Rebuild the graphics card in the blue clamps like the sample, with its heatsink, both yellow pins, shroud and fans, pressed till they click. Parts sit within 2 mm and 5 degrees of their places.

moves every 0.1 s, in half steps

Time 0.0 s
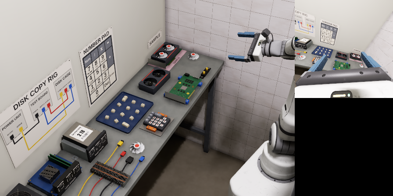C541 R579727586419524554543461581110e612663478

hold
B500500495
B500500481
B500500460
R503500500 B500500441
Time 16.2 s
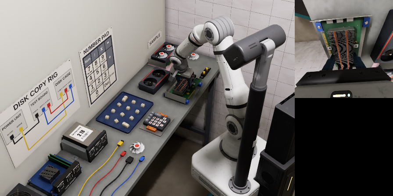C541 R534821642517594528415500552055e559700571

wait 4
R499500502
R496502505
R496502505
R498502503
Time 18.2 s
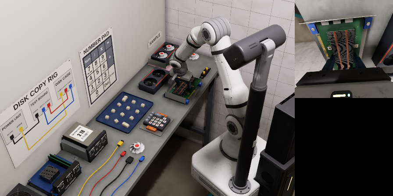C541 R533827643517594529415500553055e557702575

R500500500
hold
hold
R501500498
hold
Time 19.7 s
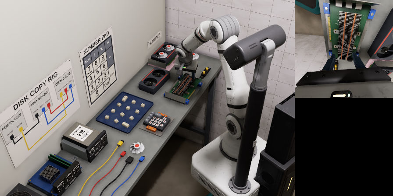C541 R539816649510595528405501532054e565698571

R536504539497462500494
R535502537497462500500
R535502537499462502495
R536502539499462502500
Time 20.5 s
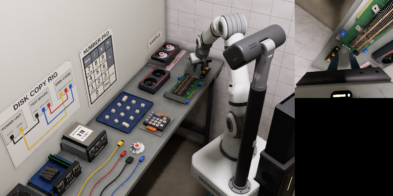C541 R554817665493596528402499479033e574701580

R535504537504462501495
R535506537504462501500
R531514532504466501500
R521524522504476501500
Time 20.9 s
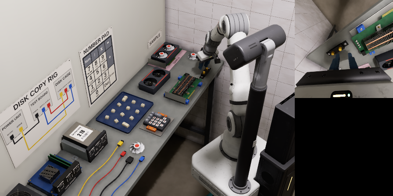C541 R562819674484595527413499450027e579704586

R512530511503486500500
R505522504
R502510501
hold
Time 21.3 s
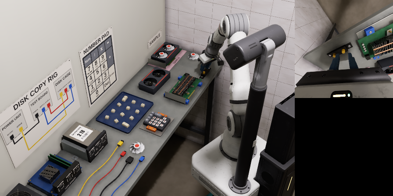C541 R564823675482595527417500445027e580707590

hold
hold
hold
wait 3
R503516500
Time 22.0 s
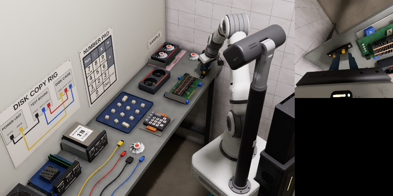C541 R564824675483595527417500445027e580707590

R503532500500500500494
R502532501
R500520500
R500508500
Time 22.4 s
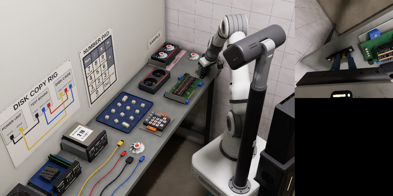C541 R564829675483595527416500445021e580709593

hold
R500500500
R501500498500500500479
hold
hold
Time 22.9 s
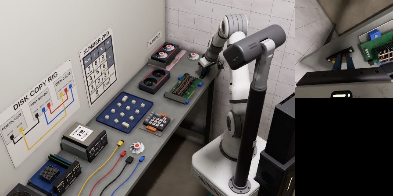C541 R564830675483595527416500445011e580709593

hold
hold
hold
R500482500
R498462499500498500500
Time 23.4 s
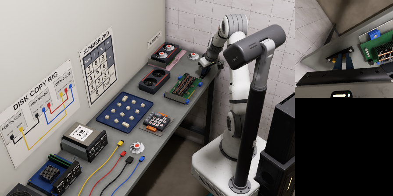C541 R564828675483595527416500445010e580709593

R491442486500494500500
R481434469499492502500
R465448440500484500500
R452472416500476500500
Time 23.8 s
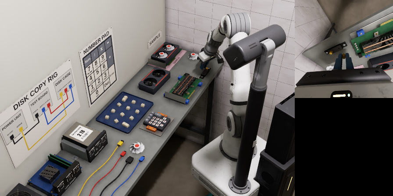C541 R561817670481595526419500441010e579702582

R443490405498472499500
R443496402497472500500
R442500399499472502500
R443502402499472502500
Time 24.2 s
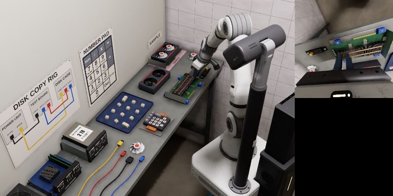C541 R547815647476595521435500424010e576696569

R449512411499474502500
R458524425499478502500
R474532454500486500500
R490534480
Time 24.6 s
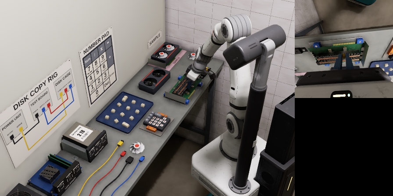C541 R538819632473595517447501415010e574694564

R496524495
R500510500
hold
hold
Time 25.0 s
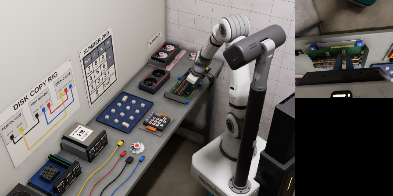C541 R537823631473595517448500415010e573695566

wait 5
R500502500
R500504500
R500508500
R500510500
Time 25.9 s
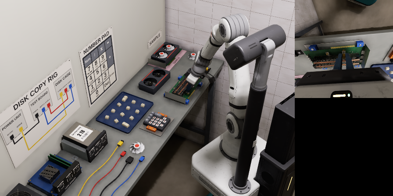C541 R537824631473595517448500415010e573695567

R500512500
R500514500
R500518500
R500524500
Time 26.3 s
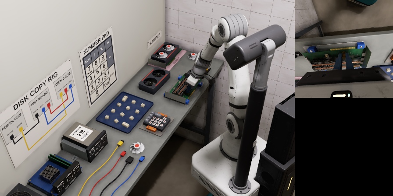C541 R537826631472595517448500415010e572696569

R500522500
hold
R500504500
R500496500
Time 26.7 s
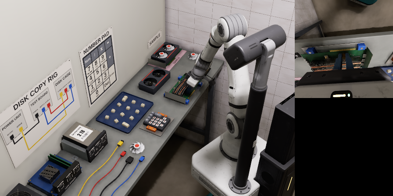C541 R537827631472594517448500415010e572697570

hold
hold
R500498500502500501512
R500500500
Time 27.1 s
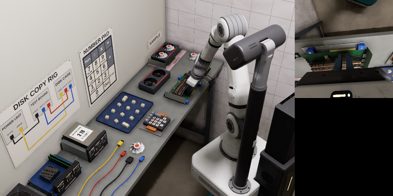C541 R537827631473595517448500415010e572697570

R500500500500500500500
hold
hold
hold
hold
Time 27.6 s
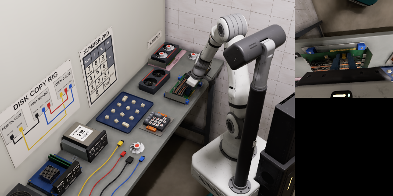C541 R537827631473595517448500415022e572697570

R500482500
R502462504
R510454520498500499500
R524458542495500494500
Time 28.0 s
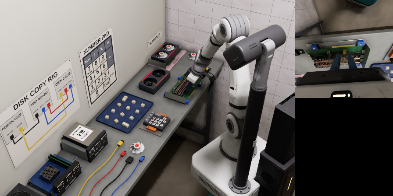C541 R538822632473595517448500415022e573695566

R537476569493500490500
R546494583492500487500
R550502591492500487500
R550502591493500485503
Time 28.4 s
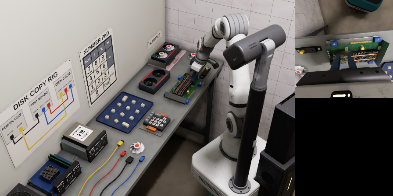C541 R548818649481598511448500415022e575699576

R551502589493500485500
R550502591492500487500
R550502591492500487500
R550504588493500485500
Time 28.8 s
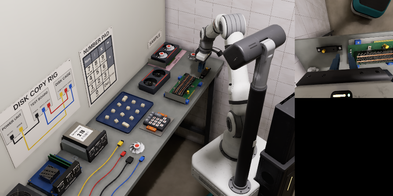C541 R558818666490599505448499415025e576708590

R546510583495500486500
R540516574494500488500
R526524546
R512530518500500497500
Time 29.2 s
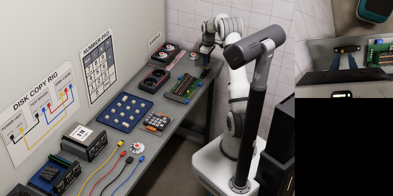C541 R568821683499600500448499415025e577718603

R503520502
R499508502
hold
hold
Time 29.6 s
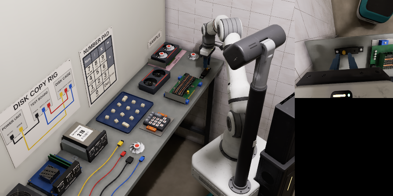C541 R568824684500600500448500415025e577720604

hold
hold
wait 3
R501516498
R501532498500500500496
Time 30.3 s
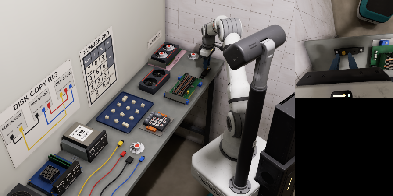C541 R568826684500600500448500415025e577720605

R503532500
R501520498
R501508498
hold
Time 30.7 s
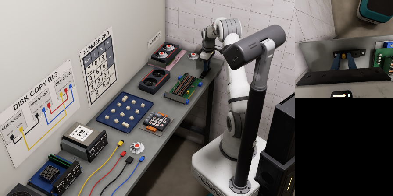C541 R569831684500600500448500415021e577722606

hold
R499498502500500500479
hold
R500500500
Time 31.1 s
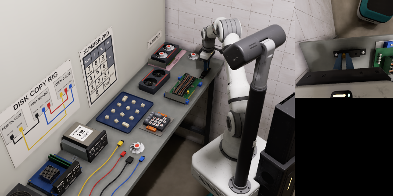C541 R568830684500600500448500415010e577722606

hold
hold
hold
R500484500
R498464499
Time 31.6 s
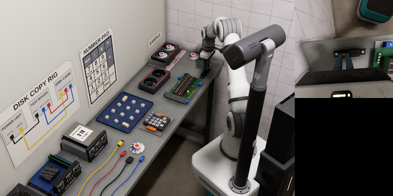C541 R568828684500600500448500415010e577722606

R487442491
R474434478
R448448460
R427470444
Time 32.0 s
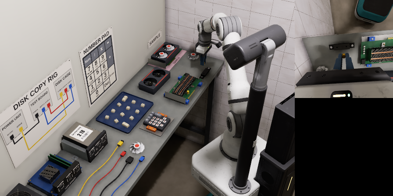C541 R560817678500600501448500415010e575714599

R414488435
R412496434
R413498432
R412500434
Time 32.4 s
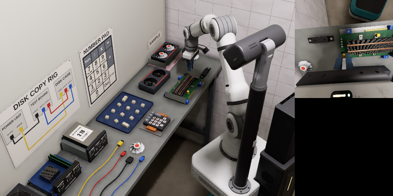C541 R541816664500600501448500415010e567709590

R419510439
R432520448
R459530468
R483534485
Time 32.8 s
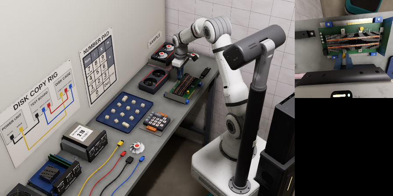C541 R528821655500600500448500415010e560708586

R495524496
R498510499
hold
hold
hold
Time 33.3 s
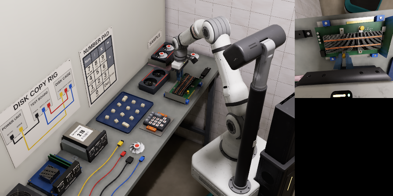C541 R528823654499600500448500415010e560709587

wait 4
R500502500
R500504500
R500508500
R500512500
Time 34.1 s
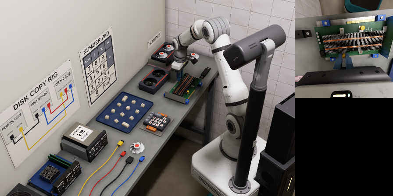C541 R528824654499600500448500415010e559709588

R500514500
R500514500
R500518500
R500524500
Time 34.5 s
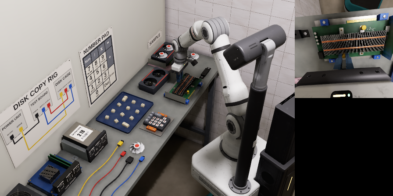C541 R528827654499600500448500415010e559710589

R500524500
hold
R500504500
R500496500
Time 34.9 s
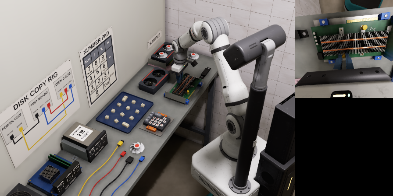C541 R528828654499600500448500415010e558711589

R500494500
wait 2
R500496500500500500512
R500498500
R500500500
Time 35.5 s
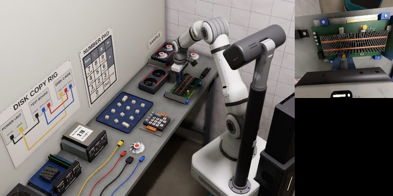C541 R528827654499600500448500415022e559711589

hold
hold
R501500498
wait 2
R500480500
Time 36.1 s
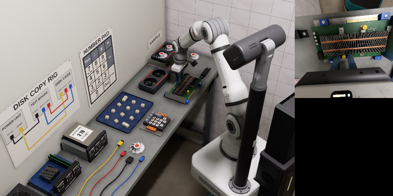C541 R528828654499600500448500415022e558711589

R499458502500498500506
R492446501503488500500
R483448503505478496512
R476460505506470495500
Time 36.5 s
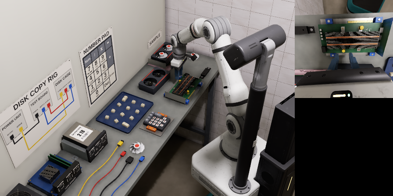C541 R526818655500600502455502410036e559707585

R473476507506464495508
R473490507505462494500
R473494507505462494508
R471498506505464494500
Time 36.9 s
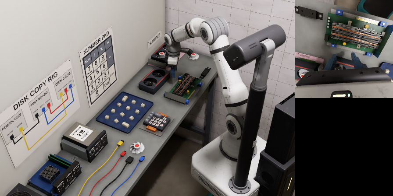C541 R520814656504600507482507402052e556707583

R474498506506464492508
R472500504506464492500
R472500504506464492508
R473500507504462491500
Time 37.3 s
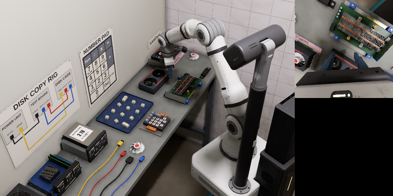C541 R514814657508599512510512401068e552709583

R473498507504462491508
R471498506503464490500
R472498504503464490508
R473500507503464490500
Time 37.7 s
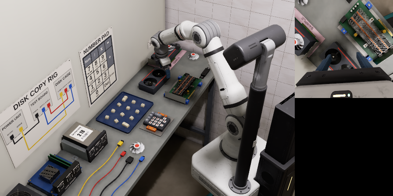C541 R508814659511598517538512408084e548711583

R473500507503464490508
R473498507503464490500
R472500504501466488508
R474498506502466487500
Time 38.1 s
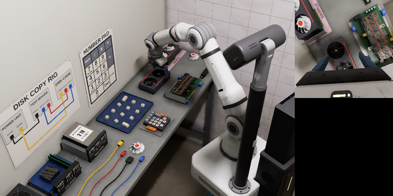C541 R503814660514597521559509420097e544713584

R474500506502464487507
R474506506502466487500
R475512507501470488500
R482520504500478493500
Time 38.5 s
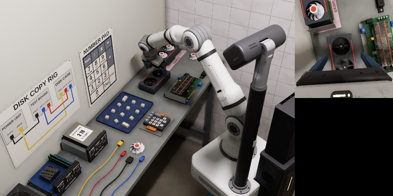C541 R497815662518595527578503437108e539716584

R490526500501486496500
R496520499
hold
R502500501500500500500
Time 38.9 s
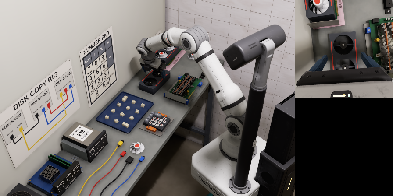C541 R495819662518594528583501445108e538718585

hold
R500500500
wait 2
R498516499
R500532497
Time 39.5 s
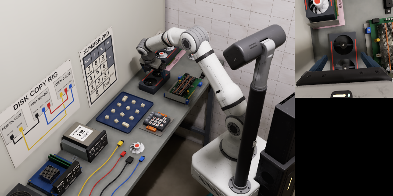C541 R495820662518594528583500445108e537719586

R500540497
R500538500
R500532500
R500522500
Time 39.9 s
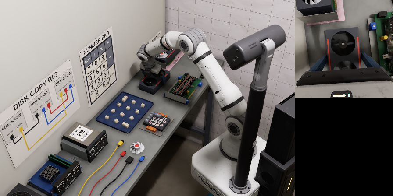C541 R495828662518594528583500445108e535722588

R501510498
hold
hold
R500498500500500500478
hold
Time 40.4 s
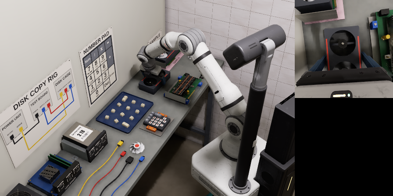C541 R495830662518594528583500445108e535722588

hold
hold
hold
hold
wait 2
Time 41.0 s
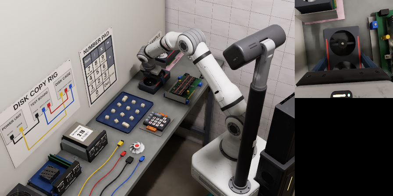C541 R495830662518594528583500445097e535722588

R500484500
R503464500
R511440495
R523426489
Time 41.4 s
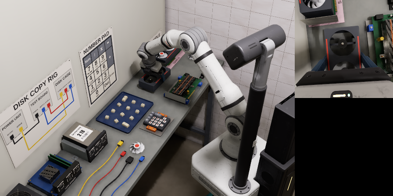C541 R496823662518594528583500445097e537719586

R545430478
R567444469500498500500
R581466463500496500500
R589484459
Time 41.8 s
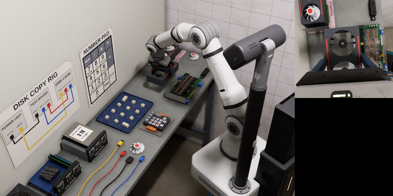C541 R509811655517594529584501446097e548707577

R592496458498498499500
R592500458
R583508461500498500500
R568520468500498500500
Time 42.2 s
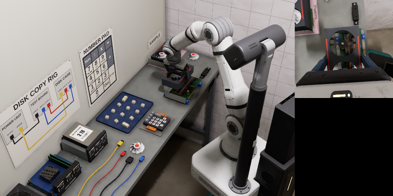C541 R526811647517594529585501447097e559699569

R541528481
R517530493
R504520498
R501508498
